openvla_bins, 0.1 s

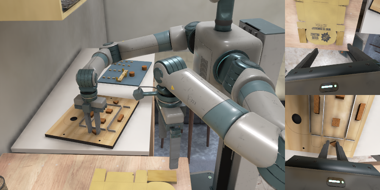R -214 157 1200, 2 87 50, 96 12 -25, 28. L 77 163 824, 2 86 50, -16 -49 86, 128. Base. Camera 761, -3 -87 -50

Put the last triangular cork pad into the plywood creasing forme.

128 127 128 128 128 128 76 128 128 128 128 128 128 255 128 128 128
